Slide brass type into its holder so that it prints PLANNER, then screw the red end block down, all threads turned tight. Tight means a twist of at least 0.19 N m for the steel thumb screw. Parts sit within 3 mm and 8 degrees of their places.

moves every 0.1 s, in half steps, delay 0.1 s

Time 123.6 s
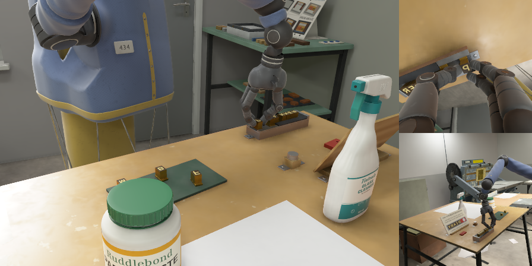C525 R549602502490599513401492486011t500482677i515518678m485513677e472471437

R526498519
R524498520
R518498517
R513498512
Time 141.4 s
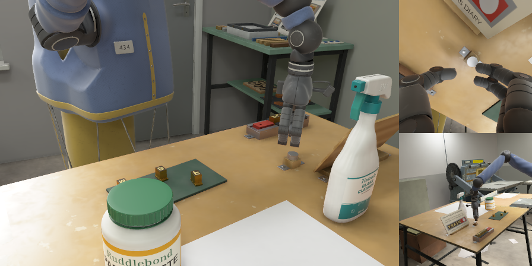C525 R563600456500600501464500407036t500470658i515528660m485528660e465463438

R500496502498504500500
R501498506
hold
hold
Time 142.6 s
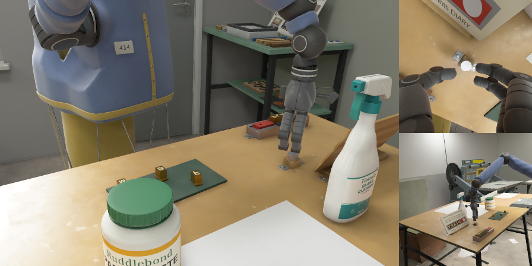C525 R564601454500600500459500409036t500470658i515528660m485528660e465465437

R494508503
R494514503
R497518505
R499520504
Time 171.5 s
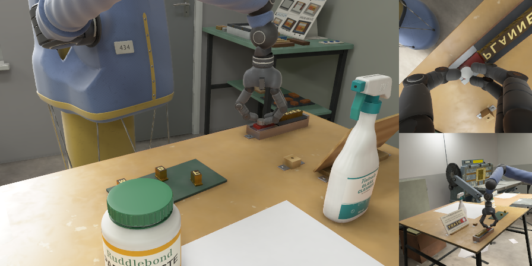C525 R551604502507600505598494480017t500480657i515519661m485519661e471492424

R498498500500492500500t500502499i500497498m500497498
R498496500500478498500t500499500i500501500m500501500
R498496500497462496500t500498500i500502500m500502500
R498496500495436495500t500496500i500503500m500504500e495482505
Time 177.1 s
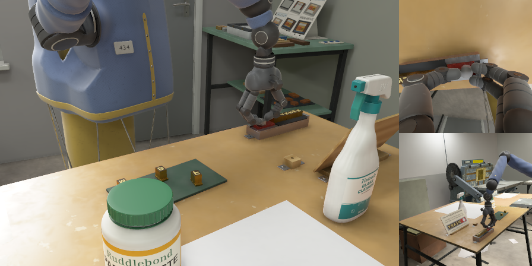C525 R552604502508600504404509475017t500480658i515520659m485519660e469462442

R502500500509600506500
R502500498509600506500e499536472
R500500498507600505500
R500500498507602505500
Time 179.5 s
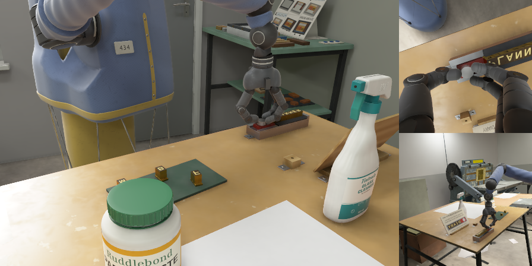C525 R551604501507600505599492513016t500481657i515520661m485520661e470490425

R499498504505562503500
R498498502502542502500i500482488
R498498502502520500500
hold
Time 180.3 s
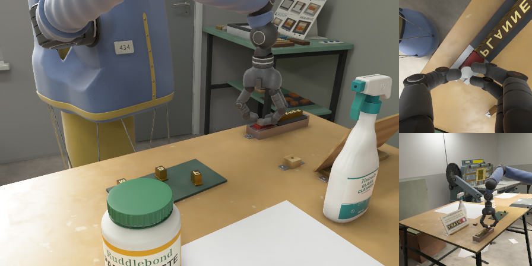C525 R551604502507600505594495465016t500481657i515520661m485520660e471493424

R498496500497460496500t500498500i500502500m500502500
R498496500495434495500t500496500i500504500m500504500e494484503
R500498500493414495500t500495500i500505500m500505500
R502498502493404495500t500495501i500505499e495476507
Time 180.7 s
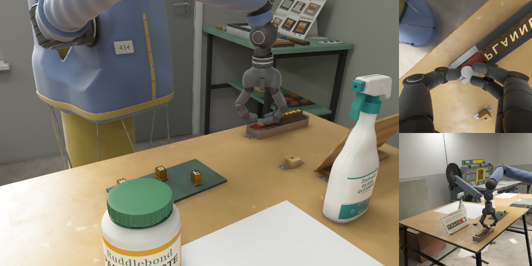C525 R550604501507600505600493494020t500479657i515522662m485521661e470491424

R502498500493404495500i500503499
R500496500493404493500t500498501i500500499e495478507
R500496502493406493500
R502498502493404495500e498476511
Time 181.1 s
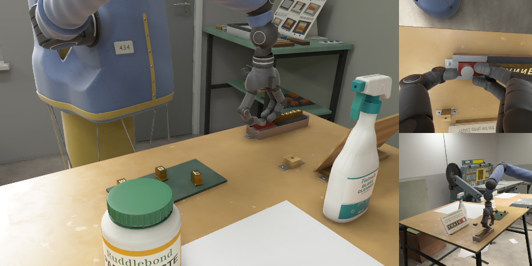C525 R551604501507600505579491560029t500474658i515526661m485525661e469486426

R502500502493404495500
R504498501493402495500e496474511
R503498504493402495500
R503496504493400493500e499474515
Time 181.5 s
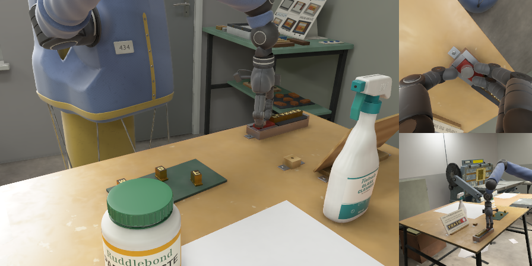C525 R551604501507600505520494598029t500474659i515525661m485525661e469480429

R503496504493400493500
R501498504493402495500e499474516
R503498504493400495500
R501498506493400493500e500472518
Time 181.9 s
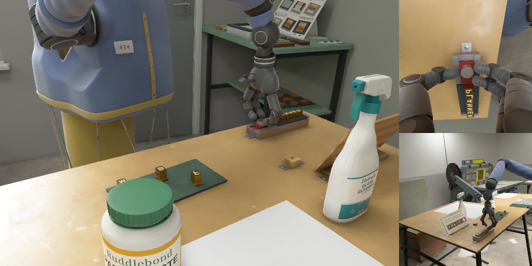C525 R552604501507600505448500586029t500474659i515525661m485525661e469474433

R501498506493402493500
R501498504493402495500e500474520
R501498504493400495500
R501496506493402493500e498472521
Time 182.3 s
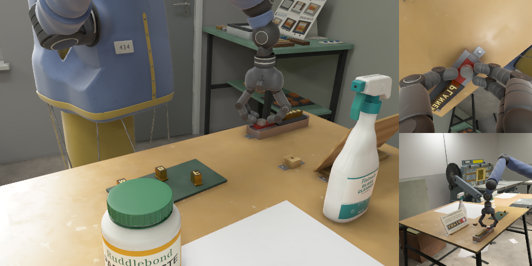C525 R552604501507600505404505528029t500474659i515525661m485525661e469467438

R499496506493402493500
R497498505493400495500e498472523
R497498505495400495500
R499498504493402495500e499472525
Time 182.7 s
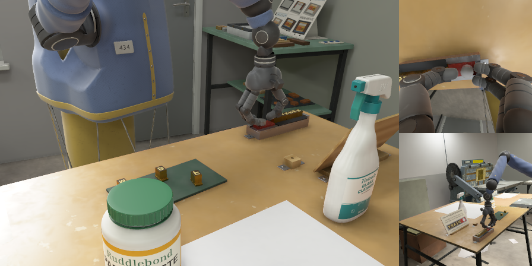C525 R552604502507600505411508456029t500474659i515525661m485525661e469461443

R497498505493400493500
R497498505493400493500e501472526
R496498503493402495500
R496498503493402495500e501474528
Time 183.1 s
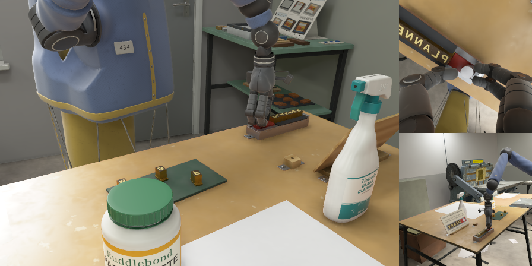C525 R552604502507600505465507407029t500474659i515525661m485525661e469454449

R496500503493402495500
R498498502495402493500e498476529
R498500502495402495500
R498500502495420495500
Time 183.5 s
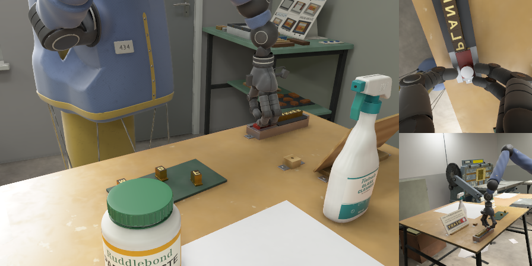C525 R551604502507600505536502407029t500474659i515525661m485525661e469448456

R498498502495444497500
R498498500498470498500
hold
hold
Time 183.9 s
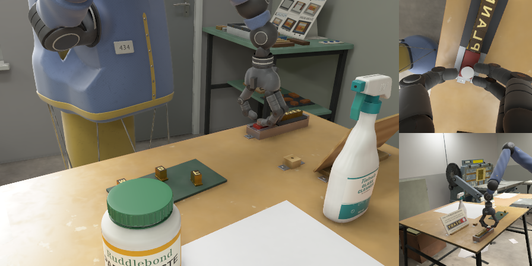C525 R551604502507600505573498432029t500474659i515525661m485525661e469445460

hold
R501498504500502500500t500505500i500494499m500494499
R501498504500504500500
Rt500505500
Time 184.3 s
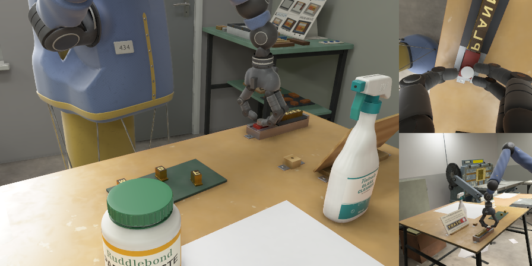C525 R551604502507600505573498432027t500475659i515524660m485524660e469445460

Rt500503500i500495500m500495500
Rt500502500i500501500m500501500
R498498502500502500500t500499500i500501500m500501500
R499500504500514500500t500504497i500494497m500494497
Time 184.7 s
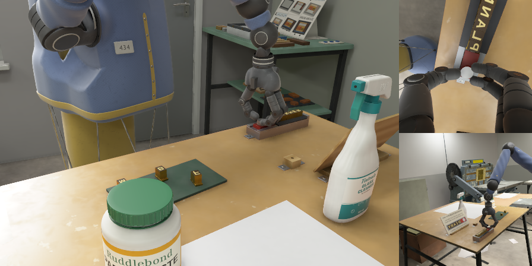C525 R551604502507600505572498431018t500479659i515520661m485520661e469445460

R501498504500532502500t500511493i500488494m500488494
R501498504505560503500t500510494i500489495m500489495e502518481
R501498504507586505500
R501498504507596507500t500511494i500488495m500488495
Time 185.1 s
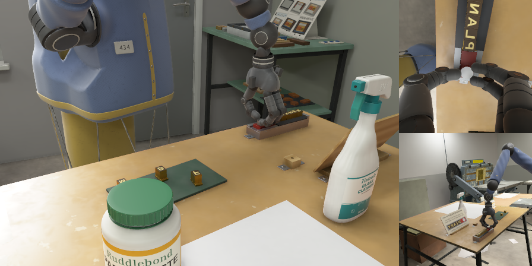C525 R551604502508600505553500415017t500480658i515520660m485520660e469447458

R501498504507598507500t500513492i500487493m500487493e504532467
R501498504507600505500t500515491i500486493m500486493
R501498504507600505500t500516490i500485492m500485492
R503498504507600507500e504534469
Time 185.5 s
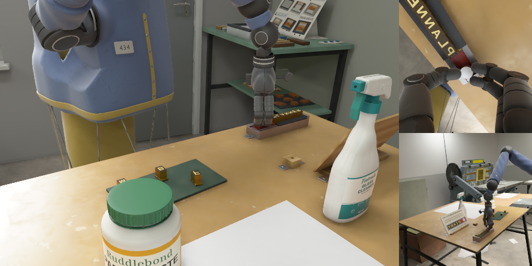C525 R552604502508600505483506402017t500480658i515520660m485520660e469453451

R503498504507598507500
R502498502507598505500
R502498502507594505500e502534471
R502498502505574505500
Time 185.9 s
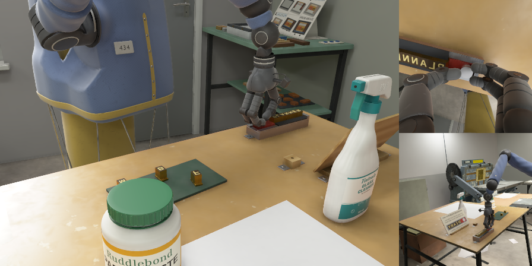C525 R552604502508600505421509439017t500480659i515520659m485519660e469460444

R502498502505550503500
R502498502502524502500
hold
hold
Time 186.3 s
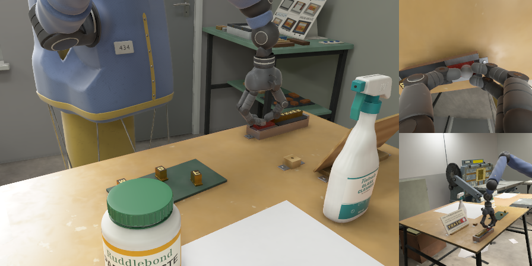C525 R552604502508600504404508475017t500480658i515520659m485519661e469463442

R500498502502518502500
R502498502504540501500
R502498500505566503500t500516489i500486494e500522480
R502498500507588505500
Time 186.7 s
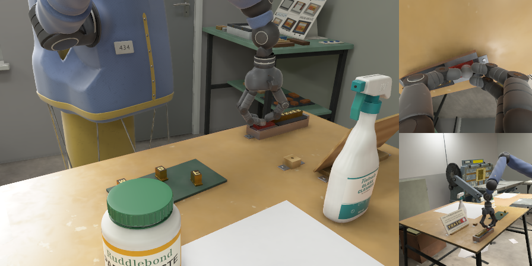C525 R552604502508600505401508489017t500480658i515520659m485519661e469465440

R502498500507598507500e501532475
R500498498507598507500
R500498498507598505500e499532476
R498498498507598505500
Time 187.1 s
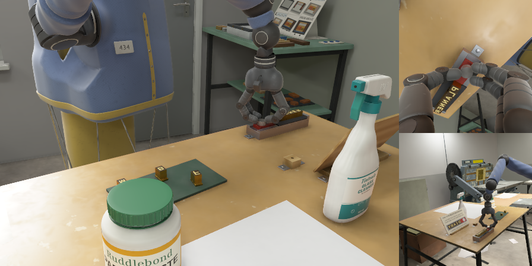C525 R552604501507600504416503554017t500480658i515520660m485519661e470470436

R498498498507598505500e497534476
R498498500507598505500
R496498501507598505500i500485493m500484490e498532478
R496498501507598505500
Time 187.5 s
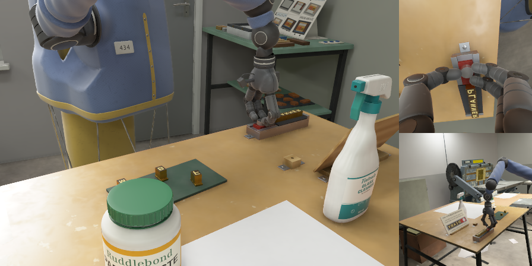C525 R552604501507600504474498596017t500481657i515520660m485520661e469477432

R496498503507598507500e498530480
R496498503509596506500
R496498503507594505500t500514491i500484492m500483489e499530482
R496498503505576503500
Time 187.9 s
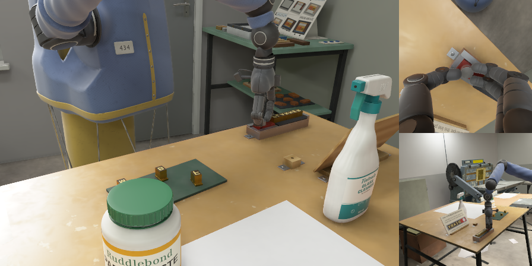C525 R551604501507600505544493589017t500481657i515521661m485520661e469483428

R498498502505554503500
R498498502502530502500
hold
hold
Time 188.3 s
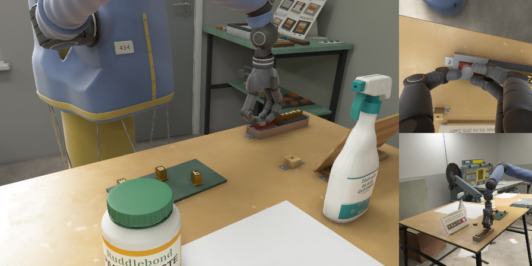C525 R551604501507600505578491562017t500481657i515521661m485520661e469486426

R498496502502514502500
R498496502502536502500t500514493i500484491e499508494
R499498504505562503500
R499496504505584505500e502522489
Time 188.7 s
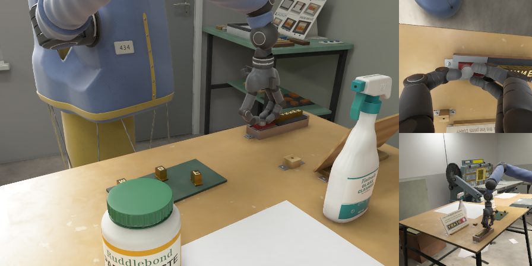C525 R551604501507600505585491551017t500481657i515520661m485520661e470487426

R499496504507596505500
R499498504507594505500e500526490
R499498504507574503500
R498498502505548503500
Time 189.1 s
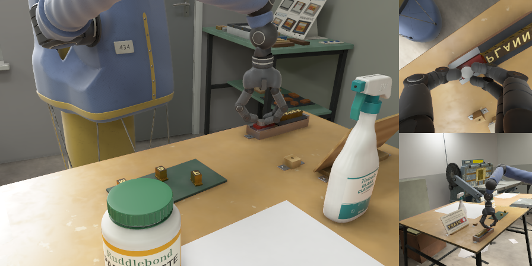C525 R551604502507600505599494488017t500481657i515520662m485520661e470492424

R498498502502524502500
R498498502500508500500
hold
hold
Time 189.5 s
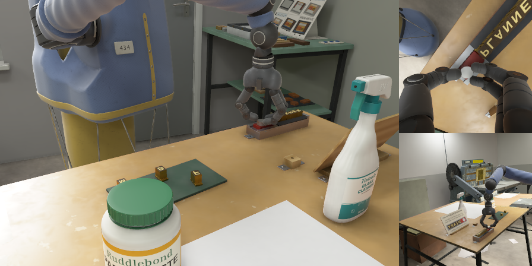C525 R551604502507600505594495465017t500481658i515520662m485520661e471494424

R498496502t500507496i500492495m500491495
R498496502500492498500t500499500i500499500m500499500
R498496502498478498500t500498500i500502500m500501500
R498494500497460496500t500497500i500503500m500503500e496488503
R498496500495434495500t500495500i500504500m500505500
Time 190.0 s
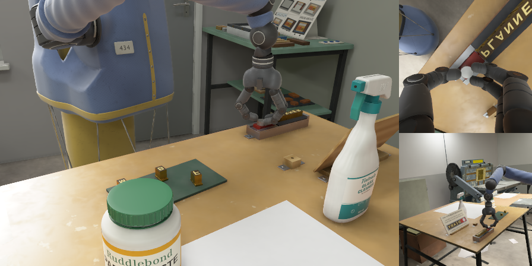C525 R551604502507600505596495472017t500480657i515521662m485520661e471493424

R500498500493414495500t500495501i500505500m500505500e495480505
R502498502493404495500i500503499
R502496502493402495500t500498501e495476507
R500498500493402495500
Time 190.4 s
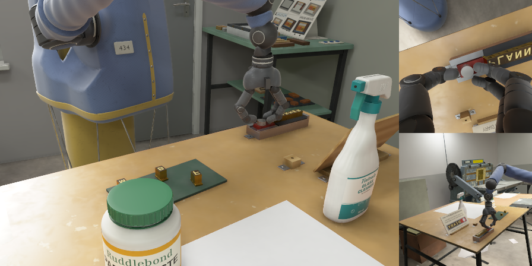C525 R551604501507600505595492529028t500475658i515525662m485525661e470489425

R502498502493404493500t500499500i500500499m500500499e496476509
R502500502493404493500
R502498502493402495500e498474511
R502496502493404495500
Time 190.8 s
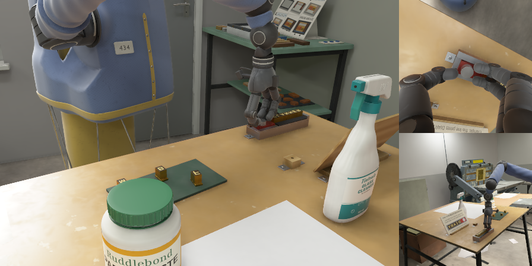C525 R551604501508600505551492586029t500474658i515525660m485525660e469483428

R503496504493402495500e498474513
R501498504493402495500
R502496502493402493500e497474515
R503498504493402493500
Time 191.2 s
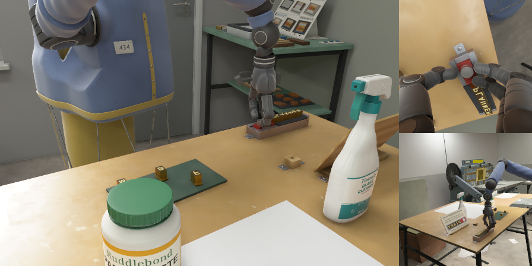C525 R552604501507600505482497598029t500474658i515525660m485525660e469477431

R503498504493402493500e500474518
R501498506493402495500
R501498506493402495500e500474518
R501498504493402495500
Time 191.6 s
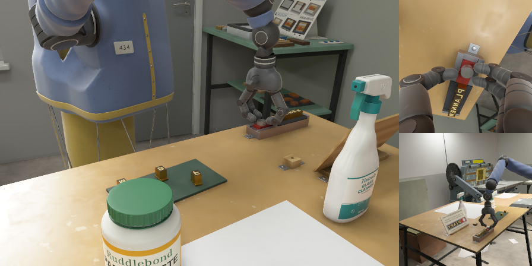C525 R552604501507600505421503561029t500474658i515525660m485525660e469471435

R501498504493402493500e500474518
R499498506493404493500
R499498506493400493500e500472522
R499498506493398495500
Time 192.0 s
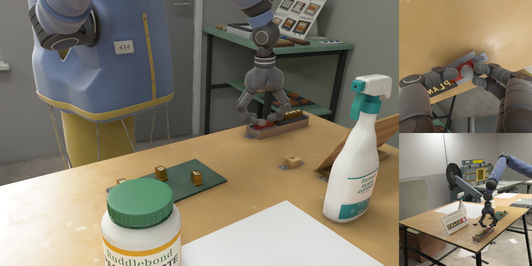C525 R552604501507600504401508493029t500474658i515525660m485525660e469465440

R497496505493398495500e499472525
R497498505493398495500
R497498505495398493500e497472525
R497498505495398493500
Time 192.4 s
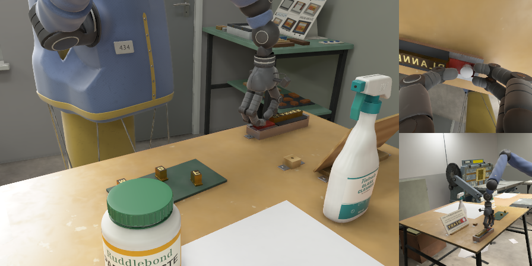C525 R552604502507600504433508426029t500474658i515525660m485525660e469458446

R496496503493400493500
R496498503493400495500
R496500503493400495500e502474532
R498500502493412495500
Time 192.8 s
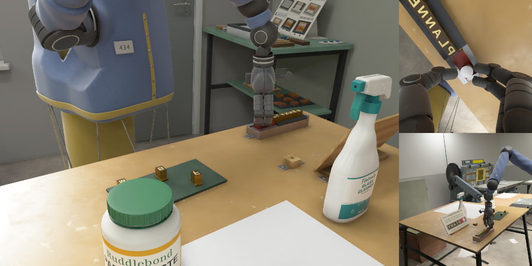C525 R551604502507600505502505400029t500474658i515525660m485525660e469452452

R498498502495434495500
R498500502497460496500
hold
hold
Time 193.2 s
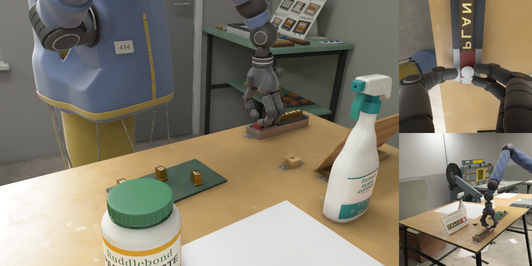C525 R551604502508600505551500414029t500474658i515525660m485525660e469447457

hold
R501498504500502502500t500505500i500495500m500495500
R501498504500504502500
R501498504500504500500i500495500
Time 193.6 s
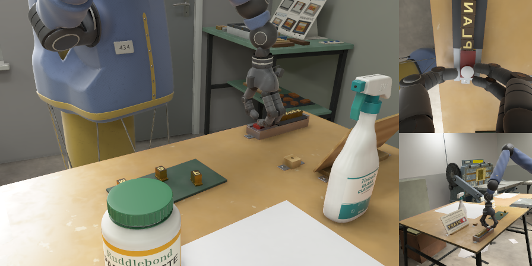C525 R551604502507600505551501414028t500474658i515525660m485524660e469448457

R500496502500504500500t500503500i500499500m500495500
R500498502500516500500m500500501
R501498504502534502500t500503500m500501500
R501498504505562503500t500503500e502520479
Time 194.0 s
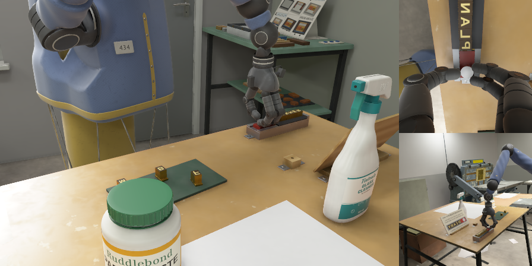C525 R551604502507600505546501411019t500479659i515521660m485520660e469448456

R503498504505588505500t500504500
R503498504505598505500t500501499i500497499m500497499
R502500502507602507500m500496499e503534465
R502500500507602507500
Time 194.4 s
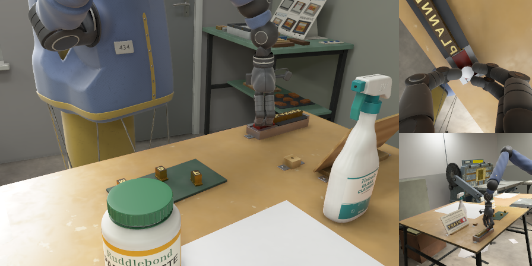C525 R552604502508600505490505401017t500482659i515522660m485521660e469453451

R500498502507600507500t500502499i500497499
R500498502507602505500e502534471
R502498502505602505500t500504498i500497499m500497499
R500500502505600507500t500505498m500495498
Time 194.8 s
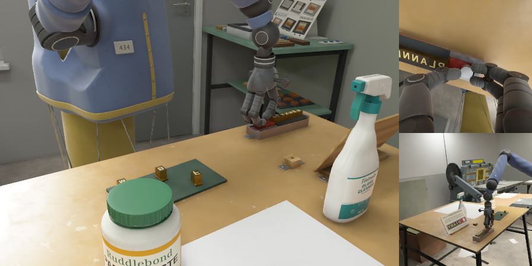C525 R552604502507600505424509436017t500480659i515520660m485520660e469459444

R500500502507600507500i500497499e503536473
R500500502507588505500t500506497m500494497
R500500502505566503500i500496499m500493497
R501498506502540502500t500507497
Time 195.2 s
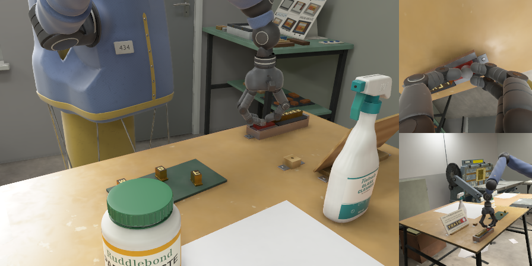C525 R552604501507600505400507501017t500480658i515518659m485521661e469466439

R501498506500518502500m500491496
Rt500508496m500489495
hold
Ri500497498
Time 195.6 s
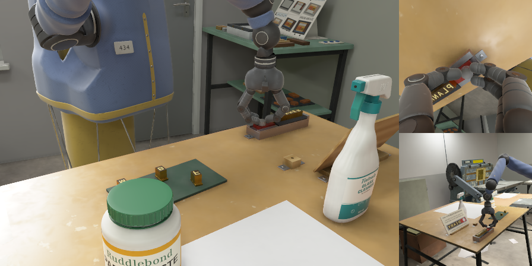C525 R552604501507600505402506519016t500481658i515517660m485522661e469468437

R500498508500506500500
R500498508500518500500t500509495i500496498m500487494
R501498506502538502500e503512493
R501498506505558503500t500510495i500495498
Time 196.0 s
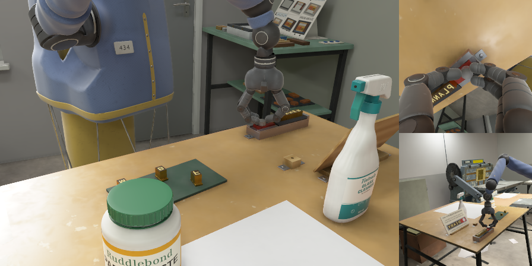C525 R552604501507600505403506525016t500481658i515517660m485522661e469468437

R501498506505560503500
R502498508503548504500t500511494m500485493
R504498507502530502500t500512494i500497498m500483492e504508497
R504498509e502502500
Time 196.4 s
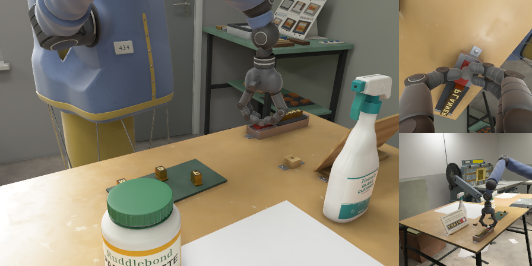C525 R552604500507600505420503559014t500481658i515514659m485523661e469472434

Rt500513493m500482491
hold
Ri500497498m500481490
R504498509500510500500
